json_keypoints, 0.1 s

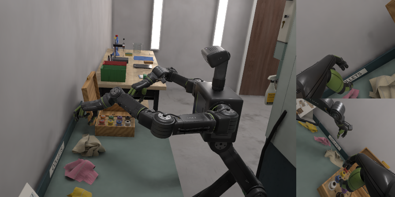R 440 -158 226, 24 10 -97, 88 40 26, 38, tips 15 21 124, 23 73 125, 6 74 125, -10 40 66, -21 39 60. L 704 77 206, 35 0 -94, -94 0 -35, 45, tips 15 -17 125, 24 -77 126, 6 -77 126, -10 -40 66, -21 -39 60. Base. Camera 517 1301 792, -10 -93 -35, -99 8 7
{"right": {"points": [411.3, -170.2, 342.4, 414.5, -169.6, 219.0, 465.1, -146.3, 233.9], "thumb": [14.9, 20.7, 124.1], "index": [23.4, 73.1, 125.2], "middle": [5.8, 73.6, 125.3], "ring": [-9.8, 40.4, 65.6], "little": [-21.1, 38.6, 59.6]}, "left": {"points": [661.7, 76.5, 318.7, 673.1, 76.6, 194.9, 734.4, 76.9, 217.8], "thumb": [14.6, -16.5, 124.6], "index": [23.9, -77.0, 125.6], "middle": [6.3, -77.0, 125.6], "ring": [-9.5, -40.1, 65.5], "little": [-21.2, -38.7, 59.5]}, "base": [0.0, 0.0, 0.000]}

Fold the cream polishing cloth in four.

{"right": {"points": [411.3, -171.9, 342.1, 414.3, -171.2, 218.7, 465.2, -147.7, 233.7], "thumb": [15.3, 20.0, 124.2], "index": [23.4, 73.0, 125.3], "middle": [5.8, 73.8, 125.1], "ring": [-9.9, 40.4, 65.4], "little": [-21.2, 39.1, 59.4]}, "left": {"points": [661.5, 74.6, 318.8, 672.8, 75.1, 194.9, 734.4, 75.2, 218.0], "thumb": [14.8, -16.2, 124.6], "index": [23.8, -77.7, 125.6], "middle": [6.3, -77.1, 125.6], "ring": [-9.5, -40.2, 65.3], "little": [-20.8, -38.8, 59.0]}, "base": [-2.2, 25.3, -0.023]}
